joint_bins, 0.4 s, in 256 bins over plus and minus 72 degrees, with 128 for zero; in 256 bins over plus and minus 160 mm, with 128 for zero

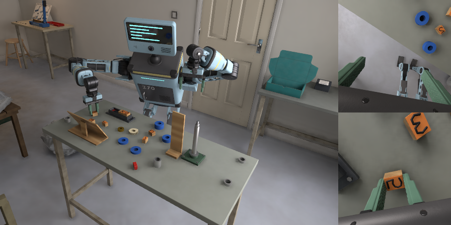R joints 139 66 -104 120 -85 87 1, 449 -319 26, 0 0 -100, 78 -62 0, 33. L joints 162 53 -90 100 119 -115 52, 447 302 287, 0 1 -100, 0 -100 -1, 110. Torso joints 284. Base. Camera 1761 461 858, -85 -18 -49, -23 97 5

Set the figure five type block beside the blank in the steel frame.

130 128 130 128 130 131 128 51 128 128 128 128 128 128 128 255 128 128 128 128
